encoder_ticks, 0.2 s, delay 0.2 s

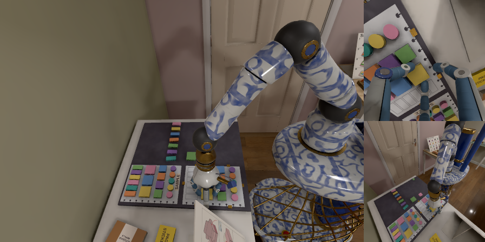R joints -19 36 4 104 14 36 -19, 492 218 27, 0 19 -98, 87 49 10, 44, tips 0 -31 146, 25 14 146, -26 16 146. Torso joints 520. Base. Camera 473 565 715, 14 -72 -68, -99 -9 -11
1836,2462,2089,3231,2207,2460,1827,44,0,-31,146,25,14,146,-26,16,146,520,0,0,2048

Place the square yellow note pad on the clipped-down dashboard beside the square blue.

1836,2463,2089,3232,2207,2458,1826,47,0,-32,146,26,15,146,-27,16,146,520,0,0,2048
